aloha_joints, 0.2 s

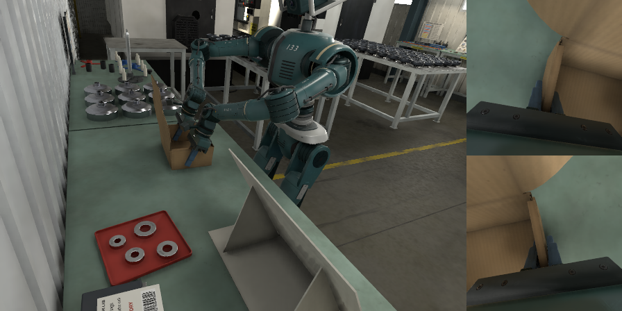R joints 81 31 -112 99 50 -65 86, 507 -140 876, 42 -9 -90, -6 -100 7, 13. L joints 79 25 -108 94 51 -62 82, 519 81 878, 42 -2 -91, -4 -100 0, 10. Torso joints 464. Base. Camera 810 992 1454, -41 -77 -49, -90 42 9
[1.381, 0.440, -1.886, 1.637, 0.898, -1.083, 1.426, 0.09, 1.422, 0.542, -1.955, 1.729, 0.871, -1.142, 1.506, 0.12, 0.464, 0.000, 0.000, 0.000]

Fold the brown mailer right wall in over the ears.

[1.380, 0.452, -1.894, 1.648, 0.880, -1.065, 1.412, 0.00, 1.402, 0.534, -1.956, 1.719, 0.843, -1.135, 1.540, 0.02, 0.463, 0.000, 0.000, 0.000]
